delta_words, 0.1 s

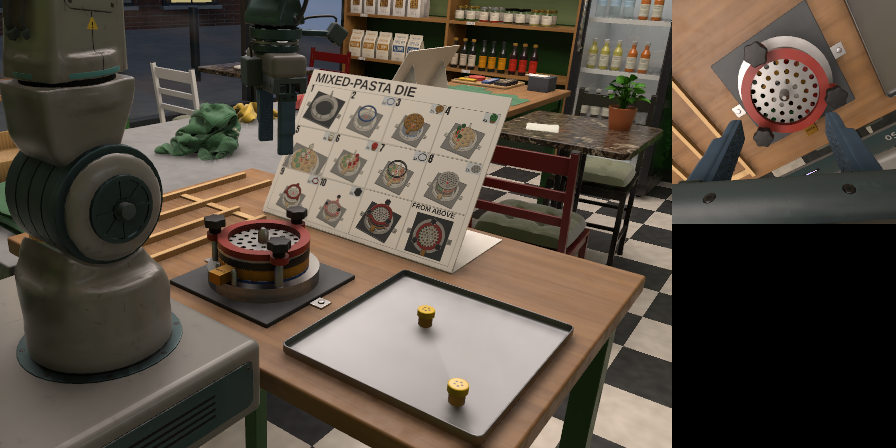R -79 215 879, -1 100 1, 43 1 -90, 70. Base. Camera 437, 1 36 93, 100 -3 0

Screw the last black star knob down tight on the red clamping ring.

done
